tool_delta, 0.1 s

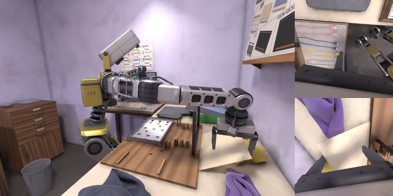R 309 312 500, 7 98 19, -92 -1 39, 110. L -47 207 1295, 0 100 0, -53 0 -85, 7. Base. Camera 401, -1 20 98, 100 4 0

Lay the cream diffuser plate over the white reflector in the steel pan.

R499506494499500500499 L500500500500500500501 B500500500
